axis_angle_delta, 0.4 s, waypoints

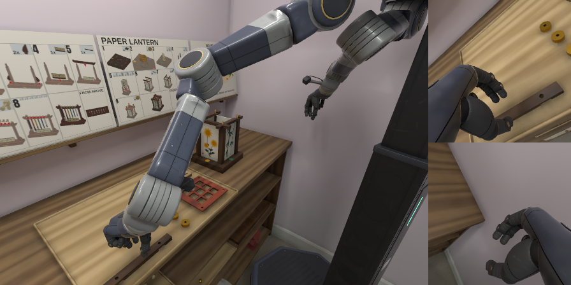R 302 -198 218, 0 0 -100, 83 -56 0, 34, tips 15 23 125, 24 71 126, 6 71 125, -10 40 67, -21 39 60. L 133 647 64, 0 -1 -100, -94 -34 0, 30, tips 15 -24 125, 24 -69 125, 6 -70 126, -10 -40 66, -21 -39 59. Base. Camera -256 693 498, 76 -49 -41, -53 -85 3

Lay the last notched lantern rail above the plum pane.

right position: 0.0 0.0 0.0; gripper: 3.4; thumb: 0.0 0.0 0.0; index: 0.0 0.0 0.0; middle: 0.0 0.0 0.0; ring: 0.0 0.1 -0.1; little: 0.0 0.0 0.0
left position: 0.0 0.0 -4.3; rotation: 0.88 0.36 -0.30 0.5; gripper: 3.0; thumb: 0.0 0.0 0.0; index: 0.0 0.0 0.0; middle: 0.0 0.1 -0.1; ring: 0.0 0.0 0.0; little: 0.0 0.0 -0.1
base: 0.0 0.0 0.0
